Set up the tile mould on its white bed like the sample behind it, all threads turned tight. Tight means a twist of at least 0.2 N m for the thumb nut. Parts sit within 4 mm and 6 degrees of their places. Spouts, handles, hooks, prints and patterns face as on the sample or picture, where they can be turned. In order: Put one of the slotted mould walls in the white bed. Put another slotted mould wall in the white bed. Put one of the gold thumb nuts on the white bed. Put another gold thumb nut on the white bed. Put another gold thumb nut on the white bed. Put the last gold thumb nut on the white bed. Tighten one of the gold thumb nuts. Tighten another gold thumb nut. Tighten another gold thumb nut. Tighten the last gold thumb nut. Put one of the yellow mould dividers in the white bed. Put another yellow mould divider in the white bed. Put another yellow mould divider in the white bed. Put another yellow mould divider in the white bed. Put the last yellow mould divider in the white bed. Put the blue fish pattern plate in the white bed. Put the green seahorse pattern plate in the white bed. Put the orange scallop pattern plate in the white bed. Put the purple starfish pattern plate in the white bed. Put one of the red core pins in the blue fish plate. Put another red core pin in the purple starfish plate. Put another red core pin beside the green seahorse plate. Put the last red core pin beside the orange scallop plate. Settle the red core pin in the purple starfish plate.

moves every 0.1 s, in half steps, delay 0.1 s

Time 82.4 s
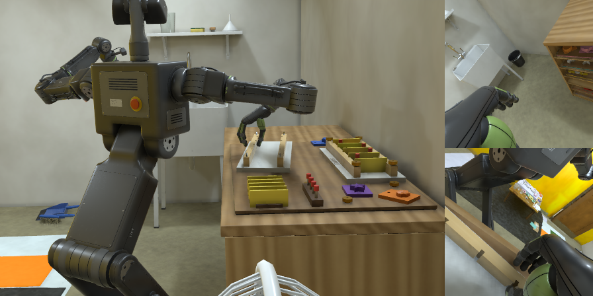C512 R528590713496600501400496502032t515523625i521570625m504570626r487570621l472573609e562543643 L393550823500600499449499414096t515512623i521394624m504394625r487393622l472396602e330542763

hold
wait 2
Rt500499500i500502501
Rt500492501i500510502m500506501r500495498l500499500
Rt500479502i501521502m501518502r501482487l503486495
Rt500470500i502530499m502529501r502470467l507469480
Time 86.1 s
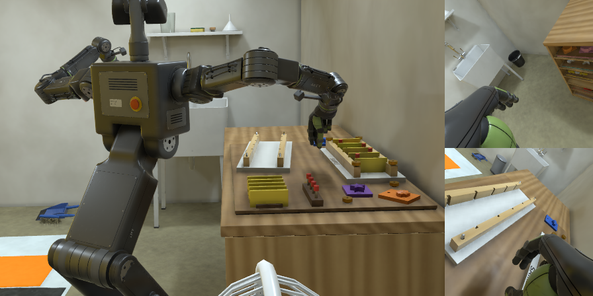C512 R579581659500600502492498600035t515522624i524571625m506572625r490540566l478539559e527516591 L393549822500600499449499414096t515512623i521394624m504394625r487393622l472396602e330542763

R540500458500536500500
R540500460500536500500
R540498458500536500500
R540498458498536500500
R542498458498538498500
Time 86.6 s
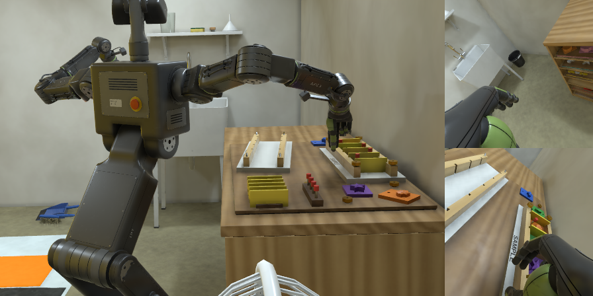C512 R591581646500600502530498596035t515522624i524571625m506572625r490540566l478539559e523513589 L393549822500600499449499414096t515512623i521394624m504394625r487393622l472396602e330542763

R542500458500538498500
R541500456500536500500
R543498455498536500500
R543498455498536500500e507480511
R545498455500536500500
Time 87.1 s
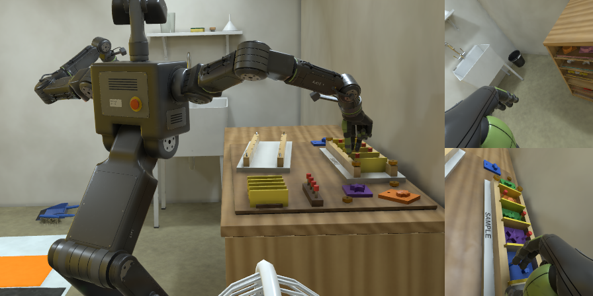C512 R601581635501600501558499582035t515522624i524571625m506572625r490540566l478539559e522511590 L393549822500600499449499414096t515512623i521394624m504394625r487393622l472396602e330542763

R545498455500536500500
R547500453498536498500
R548500450498536498500
R550502450500536500500
R550510448500538500500
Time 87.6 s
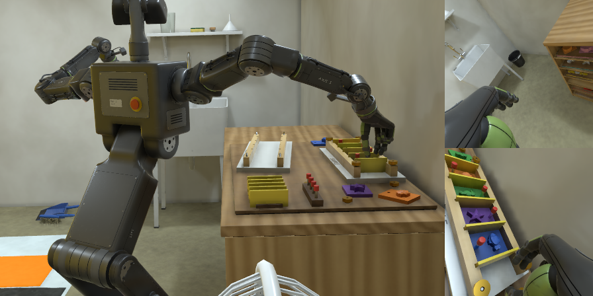C512 R614581621501600500582499557035t515522624i524571625m506572625r490540566l478539559e526508593 L393549822500600499449499414096t515512623i521394624m504394625r487393622l472396602e330542763

R545526455498536500500
R535542465498532500500
R520546479500526500500
R508534492500516498500
R502518498498508498500
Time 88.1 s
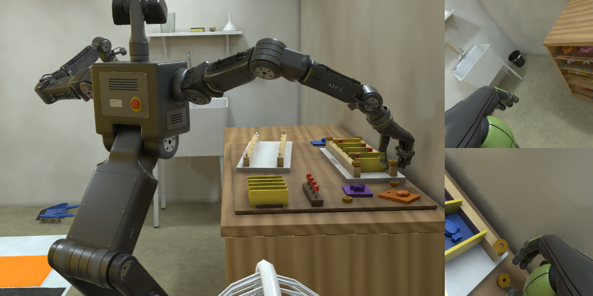C512 R625589610500600500596500529035t515522624i524571625m506572625r490540566l478539559e534511598 L393549822500600499449499414096t515512623i521394624m504394625r487393622l472396602e330542763

hold
hold
hold
R498498502
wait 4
R499498504e503494505
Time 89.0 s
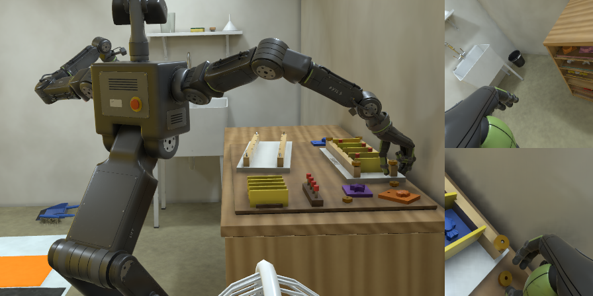C512 R625592610501600499597500526035t515522624i524571625m506572625r490540566l478539559e535511599 L393549822500600499449499414096t515512623i521394624m504394625r487393622l472396602e330542763

hold
R499498504
hold
hold
R500512500
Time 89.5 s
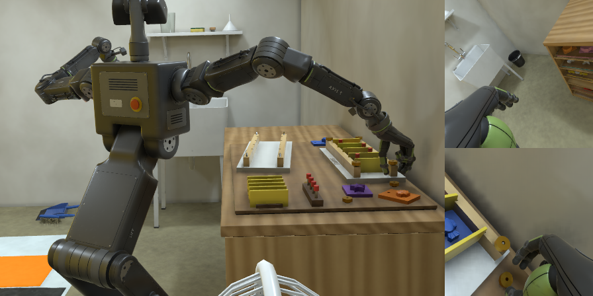C512 R625592610501600499597500526035t515522624i524571625m506572625r490540566l478539559e535510599 L393549822500600499449499414096t515512623i521394624m504394625r487393622l472396602e330542763

R500526500502502500500
R500528500
R500524500
R500520500
R498516502t500504500i500496500m500496500
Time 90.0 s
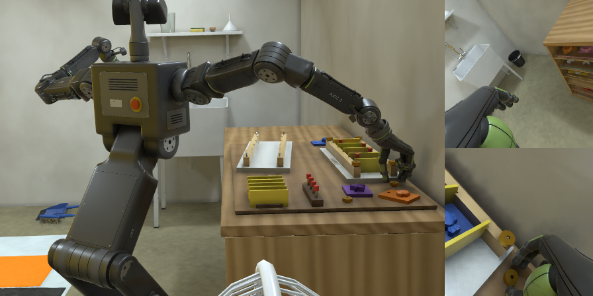C512 R625598610501600500597499525035t515522624i524571625m506572625r490540566l478539559e536513599 L393549822500600499449499414096t515512623i521394624m504394625r487393622l472396602e330542763

R498508502
R498502500t500504500m500496500
R500500500t500504500i500496500m500496500
Rm500496500
Rt500503500i500496500m500496500
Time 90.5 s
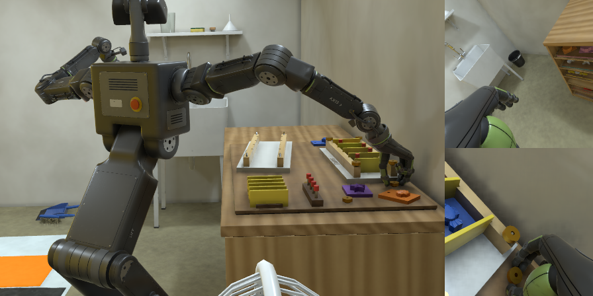C512 R625601610501600500597499525026t515526624i524567625m506567625r490540566l478539559e537515599 L393549822500600499449499414096t515512623i521394624m504394625r487393622l472396602e330542763

Rt500503500i500496500m500496500
Rt500499500i500496500m500501500
R498496500t500503500i499500500m500499500
R498484500t501508498i499499499m500497499r500500499l501500499
R498472502t501513497i499497499m500495498r500500497l501500497
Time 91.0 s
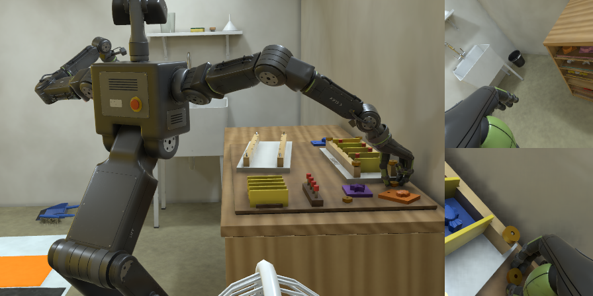C512 R625601610501600500597499525022t515527625i524563626m506565625r490540566l478539559e537515599 L393549822500600499449499414096t515512623i521394624m504394625r487393622l472396602e330542763

R500468502t501509498m500496499
R498472502t500508498i500495499m500495498r500500497
R498482500t500508498r500500497l501500498
Rl501501498
Rt500509498r500500497l500500498
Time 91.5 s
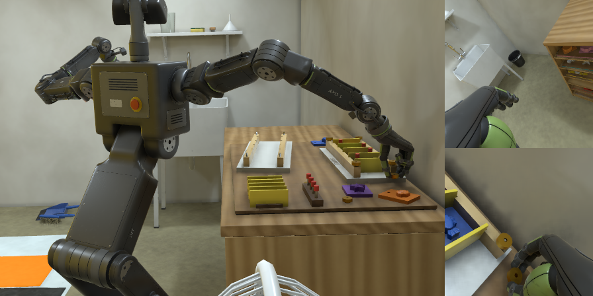C512 R625594610501600500597499525020t515529624i524564625m507564625r490540561l479539556e535511599 L393549822500600499449499414096t515512623i521394624m504394625r487393622l472396602e330542763

Rm499494498r500500497l500500498
Rl500500498
Rt501510497r500501498l500501498
R500486502i499495498l500501498
R500464502t501511497
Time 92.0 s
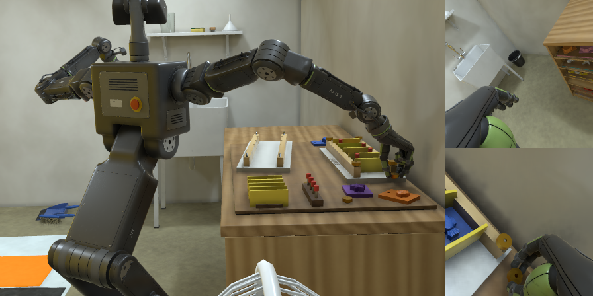C512 R625594610501600500597499525019t515529624i524563625m506564625r491540558l479540552e535512599 L393549822500600499449499414096t515512623i521394624m504394625r487393622l472396602e330542763

R498442500r499501499l500501499
R498424500i499495499e484460504
R498424500
R498438502t500512497r500502499
R498462502m500494498
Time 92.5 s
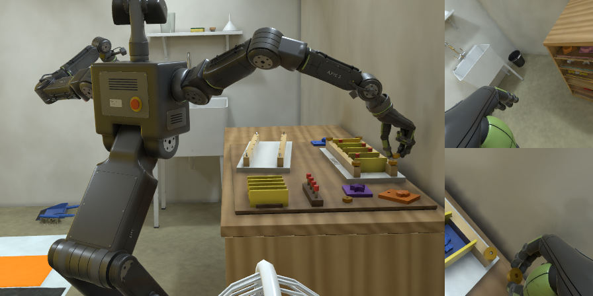C512 R625578610501600500597499525019t515529624i524563625m506564625r490541557l478541551e532504599 L393549822500600499449499414096t515512623i521394624m504394625r487393622l472396602e330542763

hold
Ri499494498
hold
hold
B500500498
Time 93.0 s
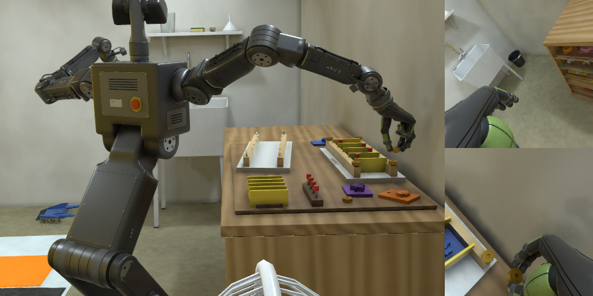C512 R625575610501600500597499525019t515529624i524563625m506564625r490543556l478541551e531502599 L393549822500600499449499414096t515512623i521394624m504394625r487393622l472396602e330542763

B500500493
B500501485
B501502477
B501503469
R498496502 B502503462
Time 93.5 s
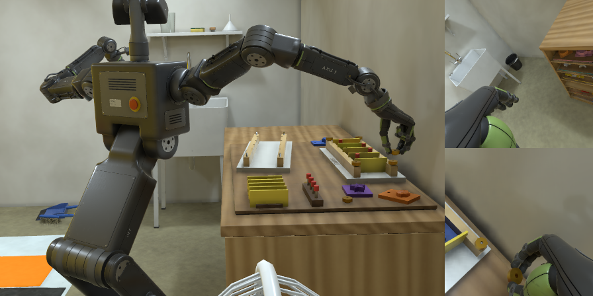C512 R621575600501600500598499520019t515529624i524563625m506564625r490543556l478541551e528502596 L400549825500600499445499417096t515512623i521394624m504394625r487393622l472396602e333542768

B502503455
B502503449
B502504443
B502505437
B502505432
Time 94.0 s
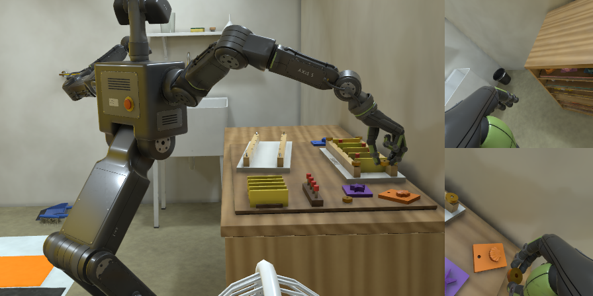C512 R602575568501600500600499501019t515529624i524563625m506564625r490543556l478541551e511502582 L428549830500600499430499429096t515512623i521394624m504394625r487393622l472396602e350542785

B503505428
B503505425
B503506422
B503506419
B503506417
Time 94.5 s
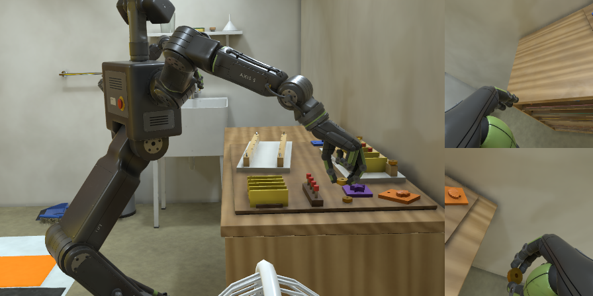C512 R564575527501600500596499473019t515529624i524563625m506564625r490543556l478541551e481502567 L470549828499600500413499451096t515512623i521394624m504394625r487393622l472396602e382542806

B503506417
B504506418
B504506418
B503506419
B503505422
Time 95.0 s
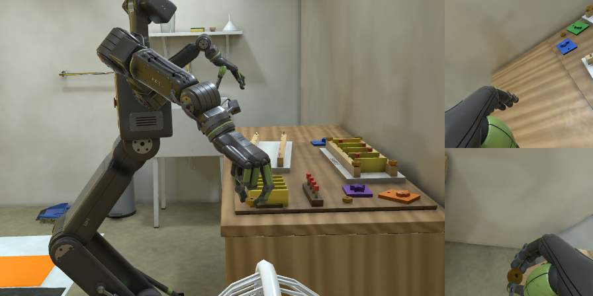C512 R504575495501600500581499442019t515529624i524563625m506564625r490543556l478541551e435502560 L518550810499600500401499484096t515512623i521394624m504394625r487393622l472396602e432542820

B503505425
B503505429
B502505433
B502504439
B502504444
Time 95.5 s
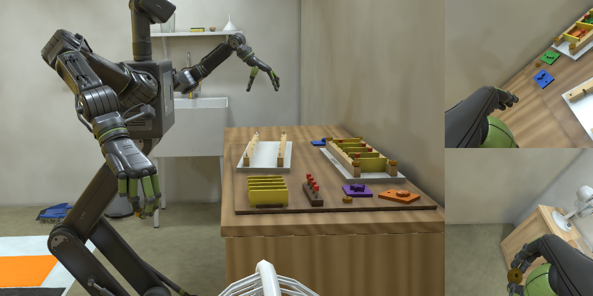C512 R457575486501600499565499424019t515529624i524563625m506564625r490543556l478541551e409502565 L546549787499600500400499508096t515512623i521394624m504394625r487393622l472396602e462542818

B502504450
B502503457
B501503464
B501502471
B501502479
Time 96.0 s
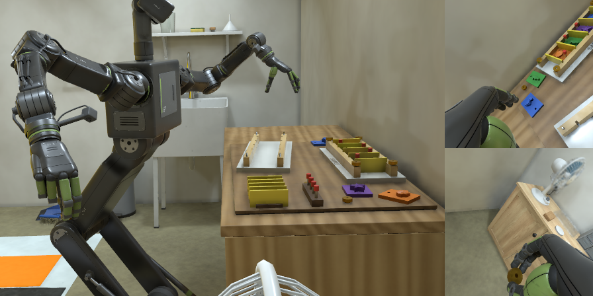C512 R424575486501600499551499414019t515529624i524563625m506564625r490543556l478541551e388502572 L563550768499600500403499525096t515512623i521394624m504394625r487393622l472396602e487542812

B501501487
B500500494
hold
hold
hold
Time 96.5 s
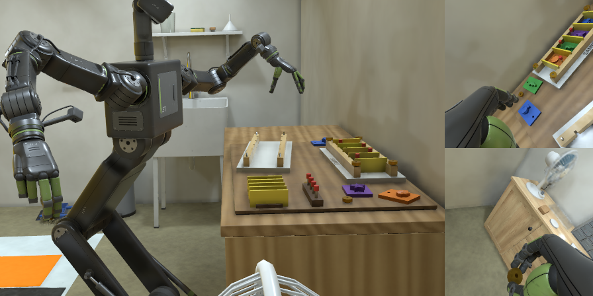C512 R417575487500600499548499412019t515529624i524563625m506564625r490543556l478541551e383502575 L566549764499600500404499528096t515512623i521394624m504394625r487393622l472396602e493542810

hold
hold
Re492510502
Re484520502
Re480526502
Re480528502
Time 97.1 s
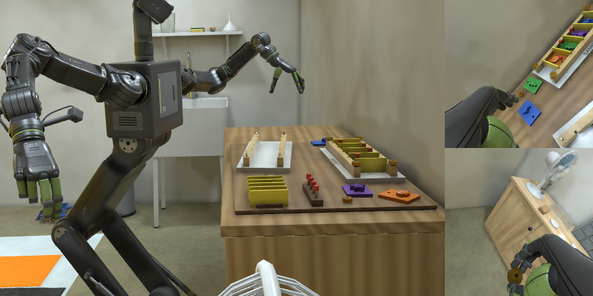C512 R417575487501600499548499412019t515529624i524563625m506564625r490543556l478541551e382504575 L566550764499600500404499528096t515512623i521394624m504394625r487393622l472396602e493542810

Re482530502
Re482534502
R502496502e482536502
Re484536502
Re488534501
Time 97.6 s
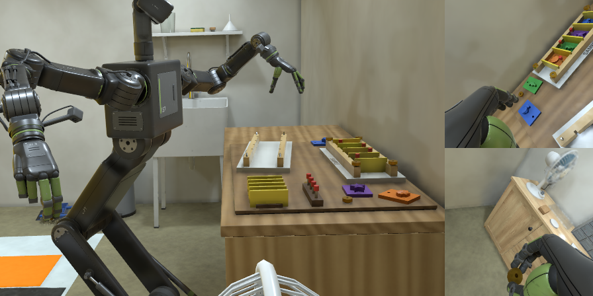C512 R417575487501600500548499412019t515529624i524563625m506564625r490543556l478541551e376515576 L565549764499600500404499528096t515512623i521394624m504394625r487393622l472396602e492542810

Re488542501
Re490542500
R502496500e494538499
Re496540499
Re496540501
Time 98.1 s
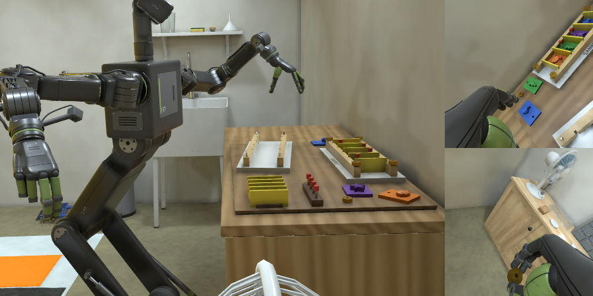C512 R417575487501600500548499412019t515529624i524563625m506564625r490543556l478541551e374523576 L565549764499600500404499528096t515512623i521394624m504394625r487393622l472396602e493542810

R508490510e493528506
R517478523498496500500
R534476544498494500500
R554484566500492502500
R567492579500490500500
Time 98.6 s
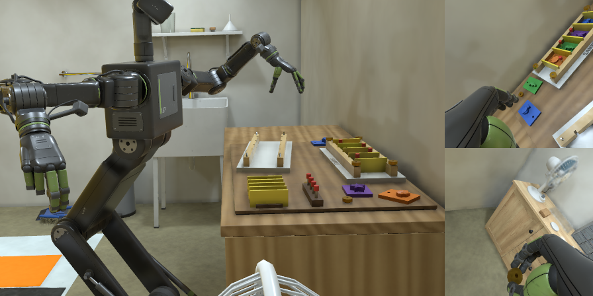C512 R422572493500600499551499414019t515529624i524563625m506564625r490543556l478541551e370527579 L565549764499600500404499528096t515512623i521394624m504394625r487393622l472396602e493542810

R572496582500490500500
R573498580500488500500e490498510
R575498577500488500500
R579500577502486500500
R579500577502486500500
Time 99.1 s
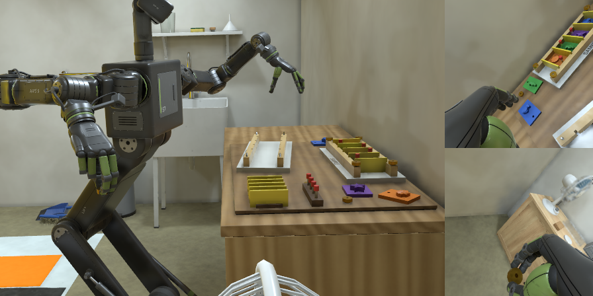C512 R440571513500600498559498419019t515529624i524563625m506564625r490543556l478541551e368526582 L565549764499600500404499528096t515512623i521394624m504394625r487393622l472396602e492542810

R578498575500486500500
R578500575500486500500t502512497m500493497
R579500577502486500500e525504474
R577500577502486500500e532510468
R575498577500484500500e536506467
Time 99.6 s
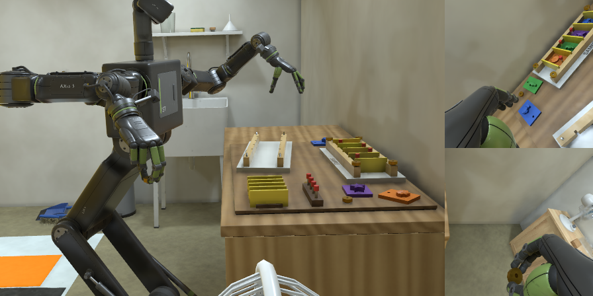C512 R461571534500600499569499428019t515529624i524563625m506563625r490543556l478541551e372525577 L566549764499600500404499528096t515512623i521394624m504394625r487393622l472396602e493542810

R573498580500484500500e543508464
R572502582502484500500
R572498582502486498500
R568500583500486500500
R566498584500484500500
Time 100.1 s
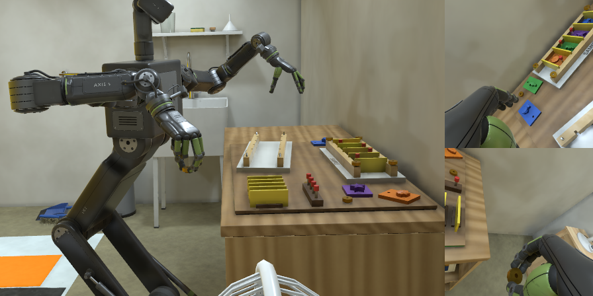C512 R483572558501600499579499439019t516529624i524563625m506563625r490543556l478541551e389527564 L566550764499600500404499528096t515512623i521394624m504394625r487393622l472396602e492542810

R564498586500484500500
R561500589500486500500
R559500589500486500500
R557498590500486500500t500512497
R556498592500486500500
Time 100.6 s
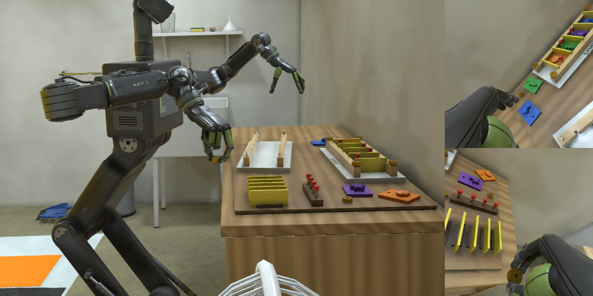C512 R499572579500600499586499450019t516529624i524563625m506563625r490543556l478541551e409531557 L566550764499600500404499528096t515512623i521394624m504394625r487393622l472396602e492542810

R554500594500488500500e624516495
R552500595500488500500e626512506
R552498593500486498500e620512516
R550498593500486500500e618512525
R550498595500488500500e619510535
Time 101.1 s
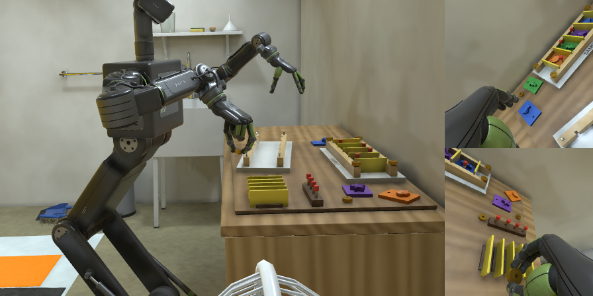C512 R514572605500600499592499461019t515529624i524563625m506563625r490543556l478541551e443536556 L566550764499600500404499528096t515512623i521394624m504394625r487393622l472396602e492542810

R548498596500488500500e612504544
R548498594500488498500
R548498594502488498500
R548498594502488500500
R551498591500490500500
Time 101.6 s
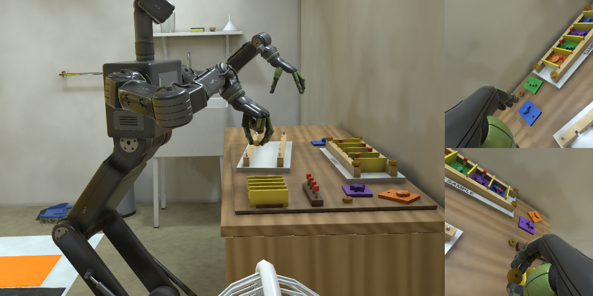C512 R528572631500600499596499472019t515529624i524563625m506563625r490543556l478541551e473538570 L566550764499600500404499528096t515512623i521394624m504394625r487393622l472396602e492542810

R552498587500490498500
R552502585502490498500e560488568
R552508585502490498500e557482571 Le503502497
R544526570500492498500e542502560
R529548549500492500500e527524545
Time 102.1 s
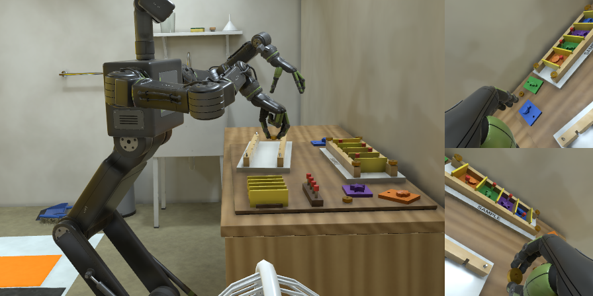C512 R544573656501600499598499481019t515529624i524563625m506563625r490543556l478541551e492536589 L566549764499600500404499528096t515512623i521394624m504394625r487393622l472396602e492541810

R516546525e511524522
R504534507502496498500
R498516500
R498504498
hold
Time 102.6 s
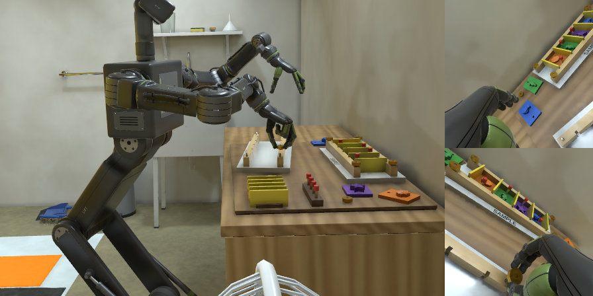C512 R548583663501600499599499486019t515529624i524563625m506563625r490543556l478541551e496541595 L566550764499600500404499528096t515512623i521394624m504394625r487393622l472396602e493542810

hold
hold
hold
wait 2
R495498497
R493498495t499513496m501494498
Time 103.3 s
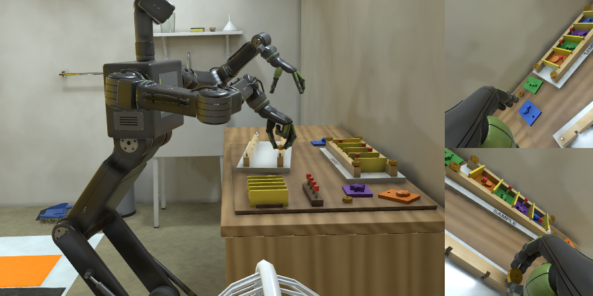C512 R548583663501600499599499486019t515529624i524563625m506563625r490543556l478541551e496541595 L566550764499600500404499528096t515512623i521394624m504394625r487393622l472396602e493542810

hold
hold
hold
R498506500496500501500t502512497
R498512500494502499500
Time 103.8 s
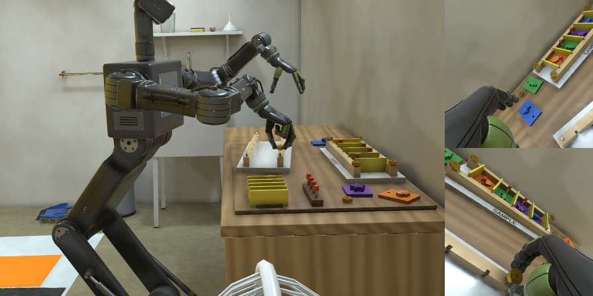C512 R548584663501600498599499486019t514529624i524562625m507564625r490543556l478541551e495541595 L566550764499600500404499528096t515512623i521394624m504394625r487393622l472396602e493542810

R498512500
R498510498498500498500
R498508498
R496506499
hold
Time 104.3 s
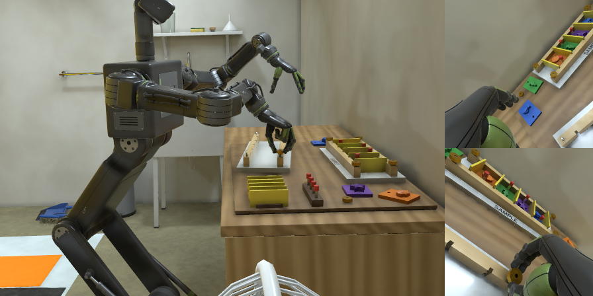C512 R548587663502600495599498485019t514529624i524562625m507564625r490543556l478541551e496542596 L566550764499600500404499528096t515512623i521394624m504394625r487393622l472396602e493542810

hold
hold
R498500498500500498500
R498502498499504496500
R498502498500528498500
R498500498500550500500
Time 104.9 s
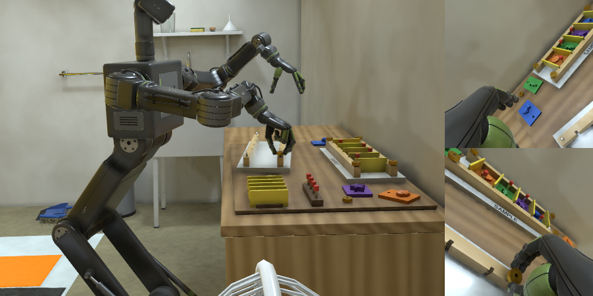C512 R548588663503600495598496481019t514529624i524563625m507564625r490543556l478541551e496543596 L566550764499600500404499528096t515512623i521394624m504394625r487393622l472396602e493542810

R500498498498548500500e520502545
R498498498498534500500t503512497e516488533
R498498498500528500500e514474526
R498498498500526500500e514470526
R498498498500526500500e512474524
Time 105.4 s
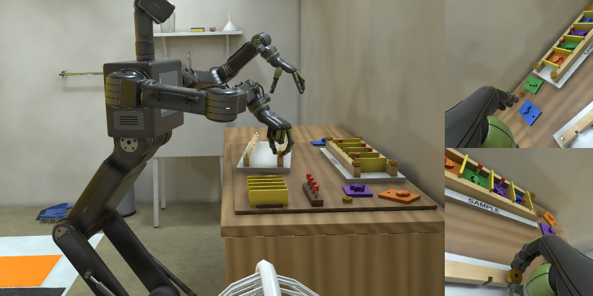C512 R548588663500600494585497447019t515529624i524563625m507564625r490543556l478541551e500541606 L566550764499600500404499528096t515512623i521394624m504394625r487393622l472396602e492542810

R498498498500530500500e513468530
R500500498500544500500e516460544
R500500498500552500500t502509498i499496499m499495498e516462552
R500498498500536498500t501503500i500499500m500498500e508470535
Rt500499500i500501500m500501500
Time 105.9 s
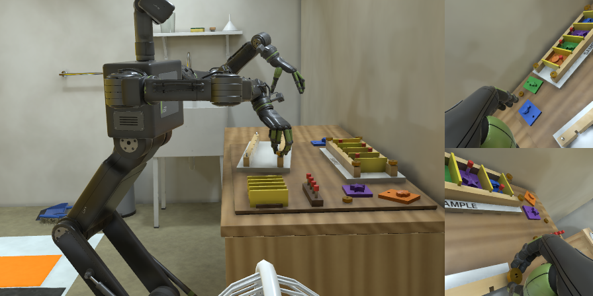C512 R548588663498600494560497420019t515529624i524563625m507564625r490543556l478541551e504532615 L566550764499600500404499528096t515512623i521394624m504394625r487393622l472396602e493542810

R498498498500502500500t500497500i500503500m501503500e502490508
Rt500496500i500506500m500505500
hold
Ri500503500m500503500r500500501l500500501
Ri500501500m500502500r500497503
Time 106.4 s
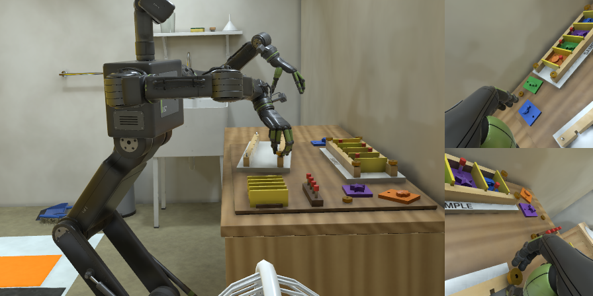C512 R548588663498600494558496419030t515524625i524568625m507569626r490543556l478541551e504529617 L566550764499600500404499528096t515512623i521394624m504394625r487393622l472396602e492542810

Ri500501500r500498506l500498505
Rm499500500r500500505l500499503
Rr500500503l501497504e502490508
Rr500500502l501498503
Rr500500502
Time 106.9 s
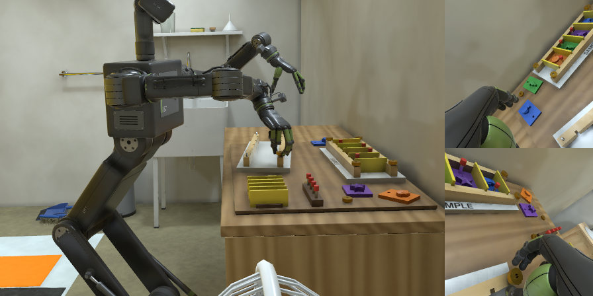C512 R548588663498600494558496419031t515524625i524569625m506570626r490541562l479538557e504528617 L566550764499600500404499528096t515512623i521394624m504394625r487393622l472396602e492541810

Rr500500502
Rr500500502l500501501
R498494498t500498500i500502501m500502500
R497480497r500500502l500501501e498476502
R500466492i500502500r500499501l500500501e496458501
R511464465502496500500e488458472
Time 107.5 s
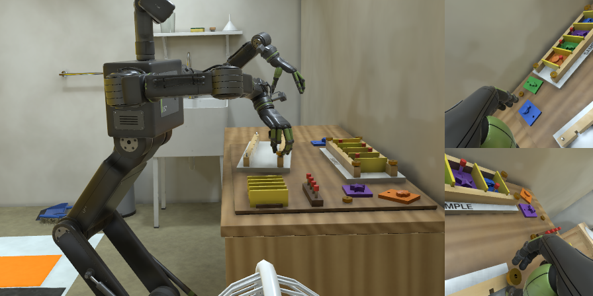C512 R548587663498600494558496419034t515523625i524571626m506571626r490541565l479539559e504526617 L566550764499600500404499528096t515512623i521394624m504394625r487393622l472396602e492541810

R523470431502492500500
R533482409502490500500
R535492402502488500500
R535498402502486500500
R536498404502486500500
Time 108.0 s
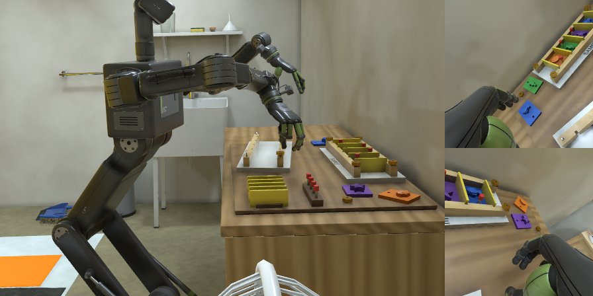C512 R556581642498600496565498424035t515522625i524572625m506572626r490540566l478539559e497520599 L566550764499600500404499528096t515512623i521394624m504394625r487393622l472396602e493542810

R536496404502486500500
R535496402502486498500
R537498401502486498500
R535500402502486500500
R535498402502486500500
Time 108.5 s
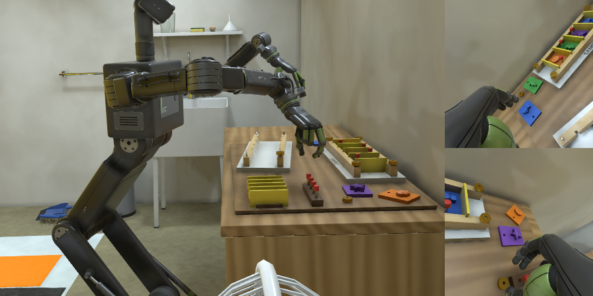C512 R566581618499600497574499433035t515522625i524572625m506572626r490540566l478539559e489522586 L566550764499600500404499528096t515512623i521394624m504394625r487393622l472396602e492542810

R536496404504486499500
R536496404504488499500e483510479
R536500404502488498500e491510488
R536510404502488498500e497514495
R533522411502488500500
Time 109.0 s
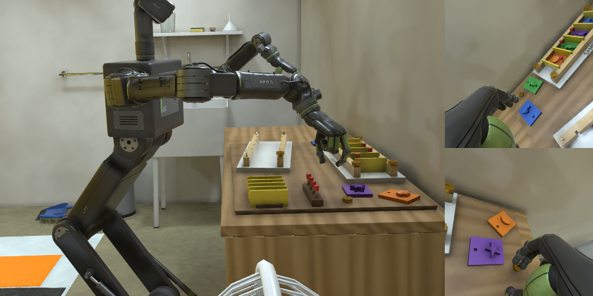C512 R576581592499600500582500442035t515522625i524572625m506572626r490540566l478539559e484525579 L566550764499600500404499528096t515512623i521394624m504394625r487393622l472396602e492541810

R524538435500490500500
R512552462500492498500
R505544485500494498500
R499526494
R498510500
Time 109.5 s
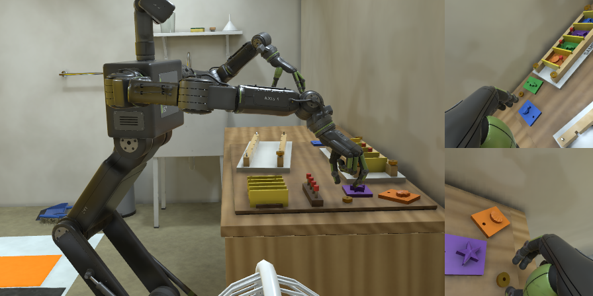C512 R582591577499600500586501449035t515522625i524572625m506572626r490540566l478539559e485532580 L566550764499600500404499528096t515512623i521394624m504394625r487393622l472396602e492541810

hold
hold
hold
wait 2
R496498501
hold
